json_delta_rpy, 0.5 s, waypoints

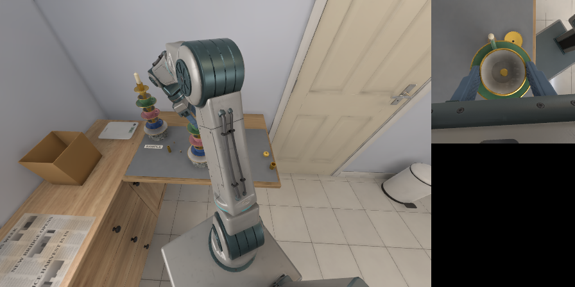R 493 -99 1115, -29 -40 -87, -87 48 7, 65. Base. Head -31 48. Camera -9 109 1553, 58 -35 -74, -52 -86 0

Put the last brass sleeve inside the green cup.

{"arm": {"position": {"x": 0.5, "y": 0.0, "z": -1.4}, "rotation": {"roll": 0.1, "pitch": 0.0, "yaw": 0.0}, "grip": 0.72}, "base": {"forward": 0.3, "left": 0.0, "turn_left": 0.0}, "head": {"pan": 0.1, "tilt": 0.0}}
